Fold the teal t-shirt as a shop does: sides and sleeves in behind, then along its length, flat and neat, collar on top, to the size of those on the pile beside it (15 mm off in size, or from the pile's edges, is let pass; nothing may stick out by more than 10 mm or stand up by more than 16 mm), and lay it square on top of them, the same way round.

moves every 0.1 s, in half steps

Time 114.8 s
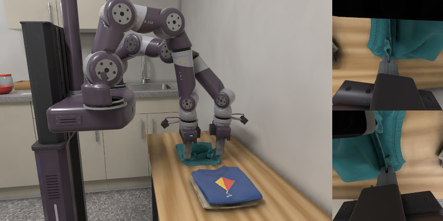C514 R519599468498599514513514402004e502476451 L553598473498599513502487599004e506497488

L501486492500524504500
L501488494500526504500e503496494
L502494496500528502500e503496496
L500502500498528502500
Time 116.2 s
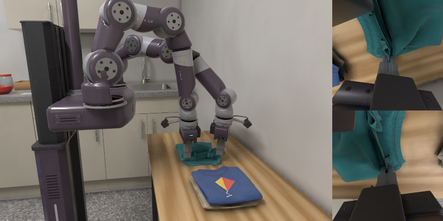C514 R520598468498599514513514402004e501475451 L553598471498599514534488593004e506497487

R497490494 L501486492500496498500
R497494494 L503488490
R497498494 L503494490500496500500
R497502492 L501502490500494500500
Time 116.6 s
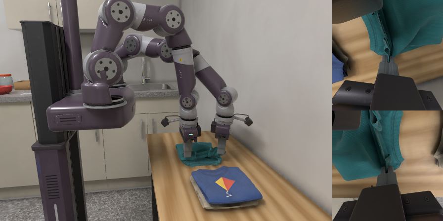C514 R520597467498599514513514402004e501474450 L554596469498599514532488594004e506497486

R497506492 L499508490500494498500
R498506496 L499508492500496498500
R498506498 L500508496
hold
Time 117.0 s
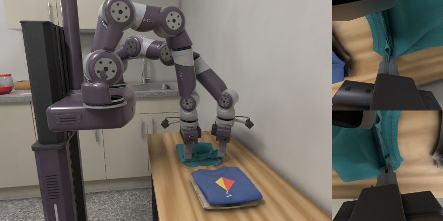C514 R520599465498599514513514402004e502476449 L554598467498599514528488595004e506500485

L498500500500500498500
hold
hold
hold
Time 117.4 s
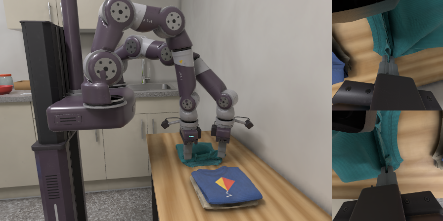C514 R520599465498599514513514402004e502476449 L554599467498599514528487595004e506500485

R497500494500498500518 L500500496500496500518
R499502488498498500500 L501500490498492498500
R502504480496500498500 L502502480498486498500
R503504473496500498500 L501504474496480498500
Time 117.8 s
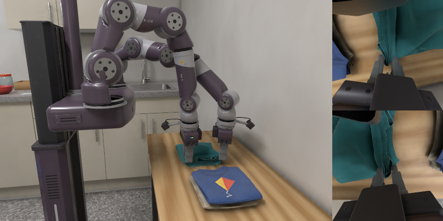C514 R520600462498599512514512402022e502476448 L554599464498599512521488597022e506501484

R504504467496500498500 L498506468496476497500
R504502465494500499500 L500502468495474495500
R501494476 L497494478496472497500
R499482490496500498500 L495484491496474497500
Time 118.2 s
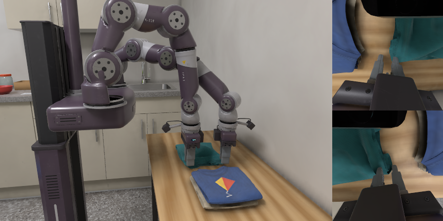C514 R521599456498600509514510401022e504476445 L555599459499600509501491600022e505504482

R498470500496500498500 L494470499496476497500
R496462502496502500500 L492460501496476498500
R495462507498506500500 L493460507498474498500
R495468511498512500500 L491466511500472498500
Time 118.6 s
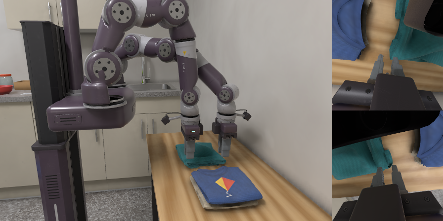C514 R521592457499600507511507401022e504468446 L554592459499600507483493598022e504496483

R494474517498516502500 L492474519502474498500
R492480519500516502500 L493478523500476500500
R494486519500512502500 L493486523500482500500
R496490515500508500500 L494490517500488500500
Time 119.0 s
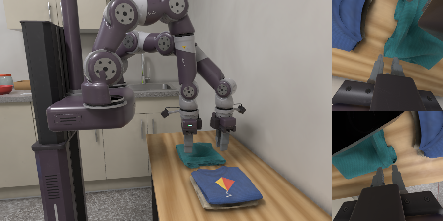C514 R520588460499600507501507400022e504464449 L552588463499600507468494594022e503490486

R497496508500504500500 L497494508
hold
hold
hold
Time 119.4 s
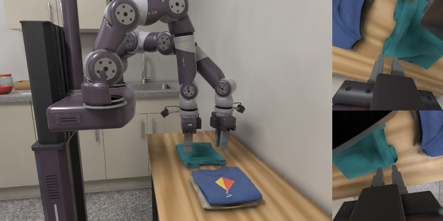C514 R520588461499600507500507400022e504464450 L552588464499600507466493594022e503490486

R498502498502500500526 L496502500502498500525e505500493
R500508496504502500500 L496508500504498502500e511502491
R501514492506502499500e497510490 L498514498506498501500e507516489
R501520492508502499500 L498520498506498501500
